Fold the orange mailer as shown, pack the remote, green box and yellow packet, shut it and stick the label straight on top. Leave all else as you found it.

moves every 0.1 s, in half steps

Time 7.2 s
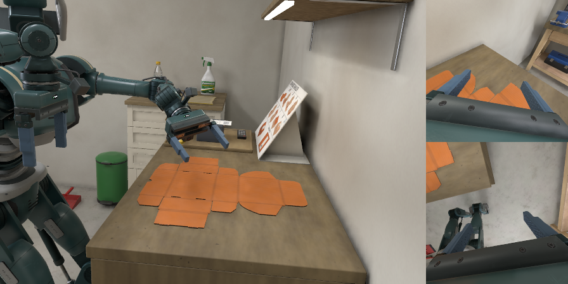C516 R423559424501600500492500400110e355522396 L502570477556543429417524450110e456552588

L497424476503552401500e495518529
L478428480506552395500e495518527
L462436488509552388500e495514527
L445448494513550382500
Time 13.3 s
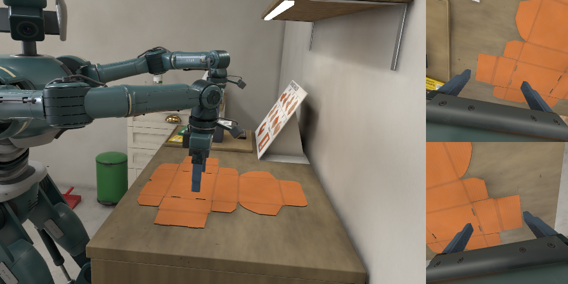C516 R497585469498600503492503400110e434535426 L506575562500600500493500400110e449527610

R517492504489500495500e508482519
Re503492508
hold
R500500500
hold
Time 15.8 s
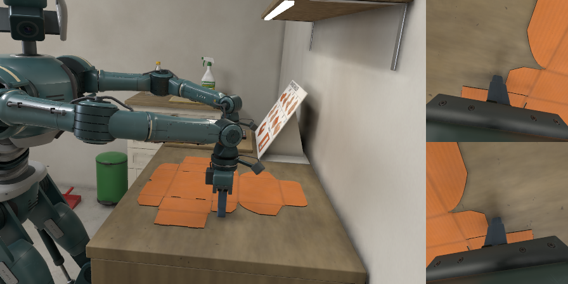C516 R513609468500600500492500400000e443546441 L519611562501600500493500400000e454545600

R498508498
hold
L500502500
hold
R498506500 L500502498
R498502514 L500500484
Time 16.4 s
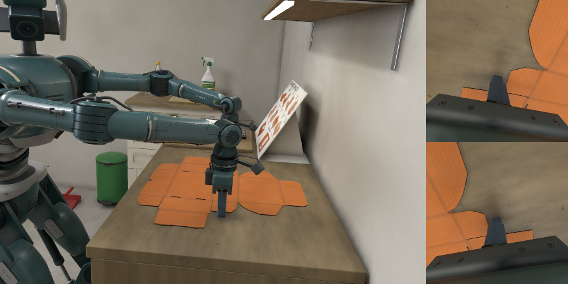C516 R513609468501600500492500400000e443546440 L519611562501600500493500400000e454546600

R499500526 L499500470
R499498526 L499500474
hold
hold
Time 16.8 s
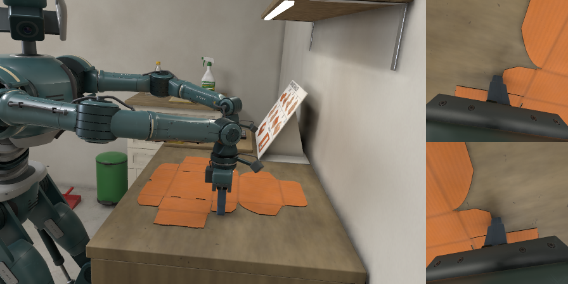C516 R512609471500600499492499400000e443546442 L519611559501600501493501400000e455546597

hold
R501486508 L499486492
R501474510 L499474490
R502466514 L498466486
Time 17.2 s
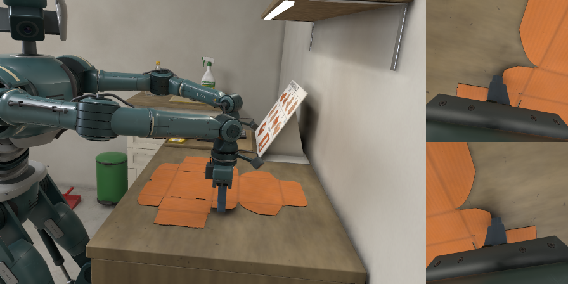C516 R512606471500600499492499400000e443545442 L519608559501600501493501400000e455545597

R502468514 L496468486
R500478502 L500480496
R499496488 L501498510
R498524484 L502526516
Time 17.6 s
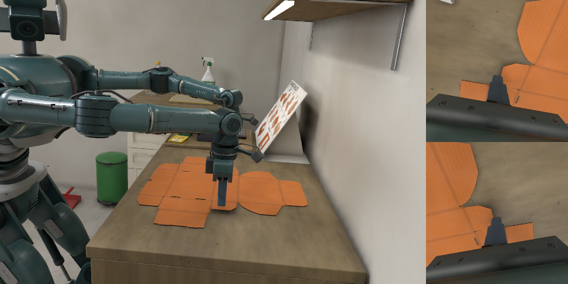C516 R512603470501600500492500400000e443543442 L519606559501600500493500400000e455543598

R499544488 L499542512
R499536494 L501536506
hold
L500500500
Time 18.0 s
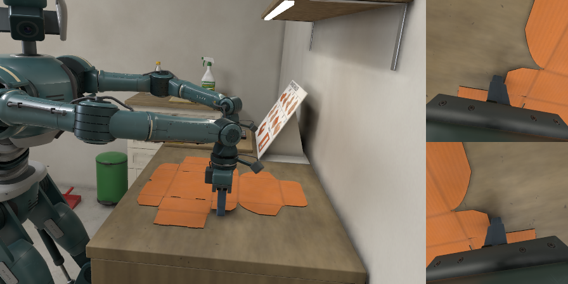C516 R512608469500600500492500400000e443546441 L519611560501600500493500400000e455546599

hold
R500500502
R501500508 L501500492
R500500514 L500500484500502500500
L498500484
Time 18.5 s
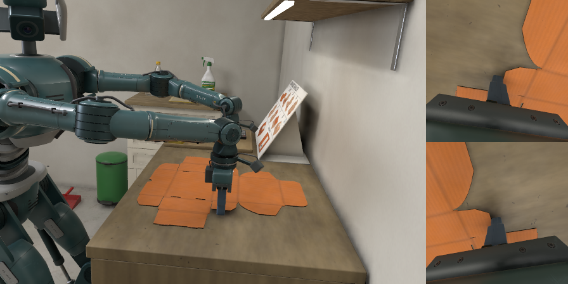C516 R512608471500600500492500400000e443546442 L519611559501600500492500400000e455546597

R499502506 L499500494
hold
hold
R501488508 L499488492
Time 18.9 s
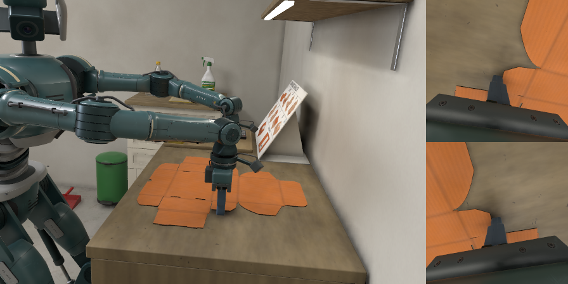C516 R512609471500600499492499400000e443546442 L519611558501600500492501400000e455546597

R501474510 L499474490
R502466514 L498466486
R501468512 L499470488
R500482500 L500482500
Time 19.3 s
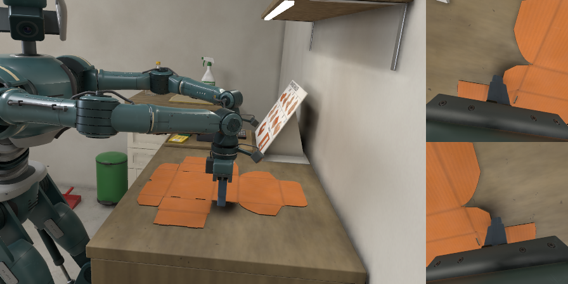C516 R512602472500600499492499400000e443543442 L519605557501600500492500400000e455543596

R498498486 L500498514
R498524482 L500524518
R499542488 L501544512
R499536494 L503536506
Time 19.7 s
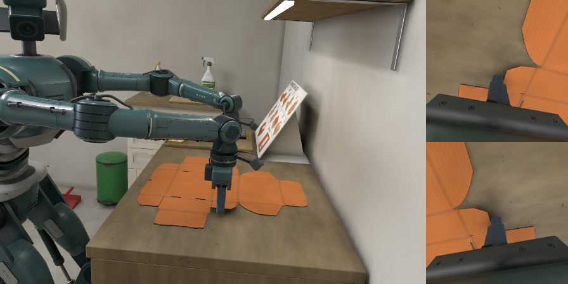C516 R512608470500600500492500400000e443545441 L519611560501600500492500400000e455545598

L500514502
hold
R500500500
L502500498
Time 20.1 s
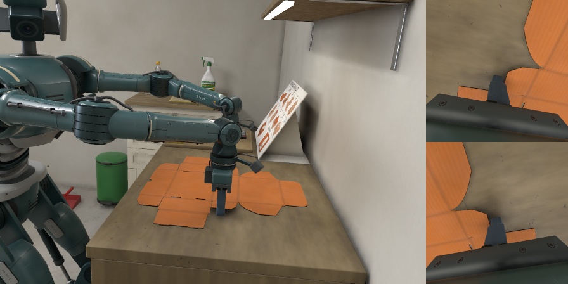C516 R512608469500600500492500400000e443546441 L519611560501600500492500400000e455546598

R501500508 L501498492
R500496514502500500500 L500496484498500500500
R500488516516500498500 L498488484484500502500
R502478516530500499500 L498478486470500503500
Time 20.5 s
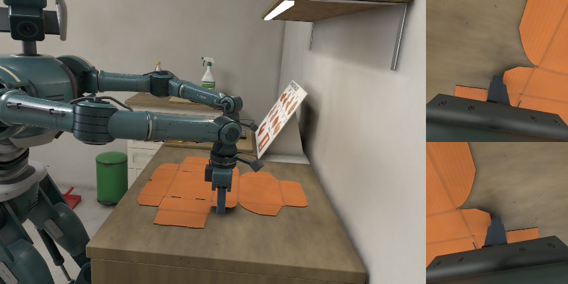C516 R512607471501600507492507401000e442546440 L519609558500600493492493401000e455546598

R503472524538500498500 L497472478462500504500
R503470530540500495500 L499470470460500503500
R502472536540500495500 L498472464460502503500
R503478542538500498500 L495478458462502502500
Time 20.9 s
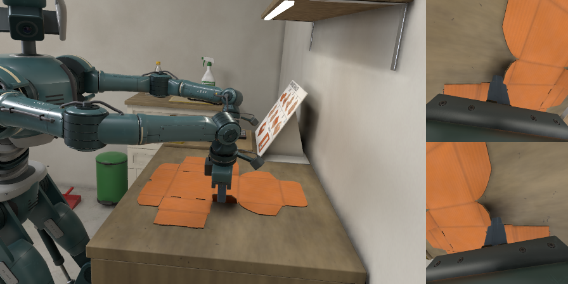C516 R512600477503594533492533406000e440548434 L518603552498594467492466406000e453548604

R506486548526500499500 L497486454476500503500
R506492548 L496492452
R504500554 L496500444498500500500
R504510556498500500500 L496510444
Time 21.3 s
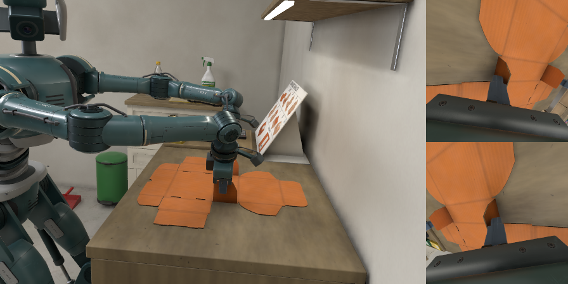C516 R513599487504591540493541409000e441549437 L518602542497591460492460409000e454549602

R504518554492500501500 L494518448506500499500
R504524548486500500500 L494524452516500498500
R504524538480500500500 L498524462522500497500
R503520528478500501500 L499522470522500497500
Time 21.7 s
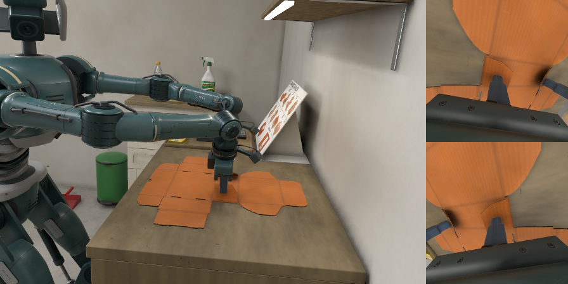C516 R514604496503595530492530405000e444549446 L517607533498595470492470405000e456549592

R502518518486500502500 L498520484
R501516510 L499516490504500500500
R500512502 L500512496
R500506502 L500506498
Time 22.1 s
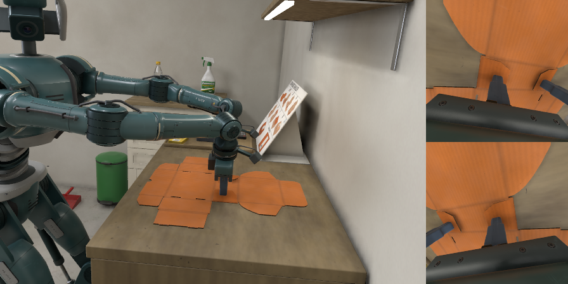C516 R514606498503597526492526404000e446549450 L517609531499597474492474404000e456550588

hold
hold
R499474476490500501500e499472494 L501474524510500501500e501472506
R496446448480500502500 L502448552520500500500
R487442423476500501500 L501444578524498497500
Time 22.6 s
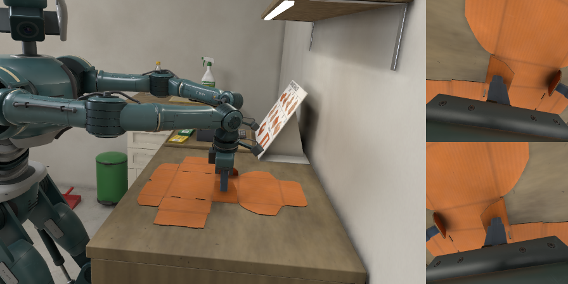C516 R514600491502599517492517402000e445545449 L517602538499599483492483402000e456545589

R474466416476500503500 L490464586524500497500
R449486427482500502500 L463484579518500498500
R422498449488500503500 L433498564512500499500
R404502467492500501500 L411504551508500501500
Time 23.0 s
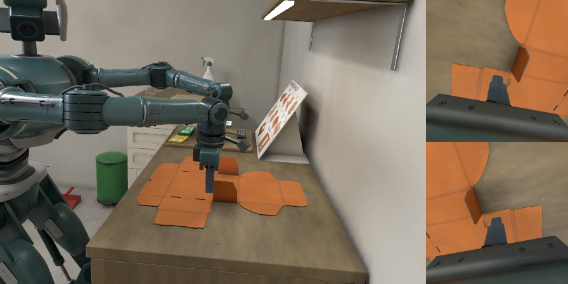C516 R501597478501600505492505400000e440539435 L507600553501600495492495400000e453539605

R399506477494500501500 L406506541506500501500
R399508479496500502500 L406510537504500502500
R399508479496500502500 L406510537504500500500
R397510482496500502500 L404512537504500502500
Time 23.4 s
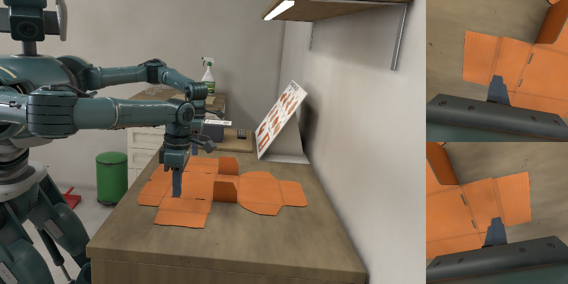C516 R481599473501600501492501400000e430538419 L487601561501600498492498400000e446538621

R401516483e452496449 L407518535504500502500e462496557
R414538492498500502500 L418540526
R432556500 L435556514
R460550503 L462550504
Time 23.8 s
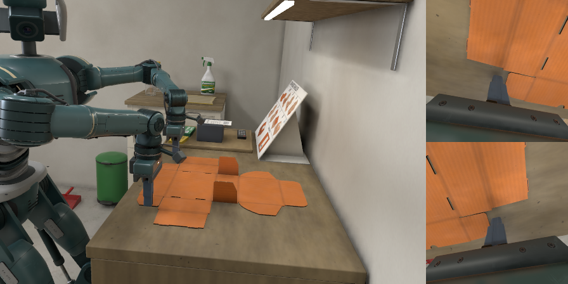C516 R464607471501600500492500400000e422539411 L471610566501600499492499400000e439539631

R486528500 L488528501
hold
hold
L500508500
hold
hold
R500504500
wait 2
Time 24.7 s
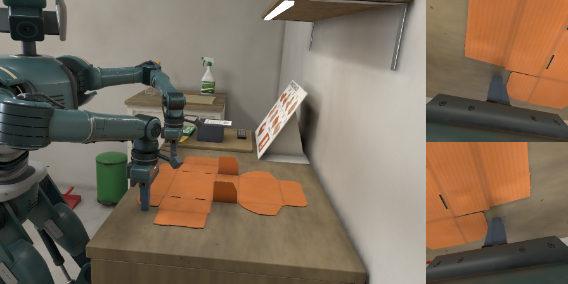C516 R464609471501600500492500400000e421541410 L471611566501600499492500400000e439541632

R504502514 L498504482
R507500527 L494500468
R507498523 L495500470500500500500
R503498510
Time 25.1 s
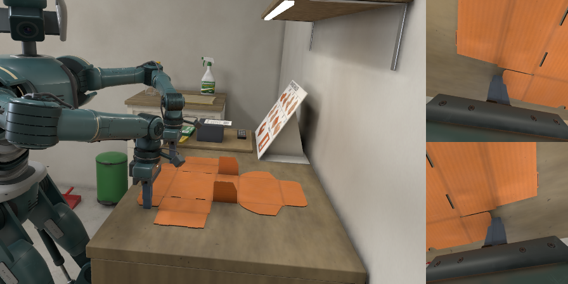C516 R464609474500600499492499400000e424541412 L470611562500600501492501400000e441541629

hold
R501500506502498500500
hold
hold
R501486506 L501486494
